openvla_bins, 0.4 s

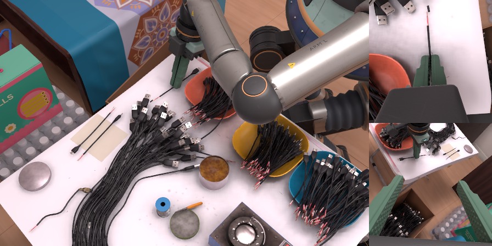R -33 -447 938, -9 99 -7, -94 -11 -33, 80. L -21 -102 960, -23 70 68, -67 -62 42, 2. Camera 756, -1 -56 -83

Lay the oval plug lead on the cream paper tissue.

128 128 128 128 128 128 255 127 118 112 128 128 128 1
